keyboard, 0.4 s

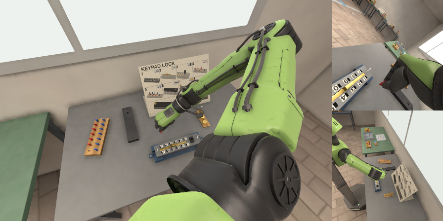R -23 574 342, -26 96 6, -82 -19 -54, 0, tips 16 37 124, 17 51 125, 7 45 64, -10 43 57. Base. Head -46 52. Camera 703, 0 78 62, 100 0 0

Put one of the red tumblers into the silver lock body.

> d5 f16 s30 i1 e14 l6
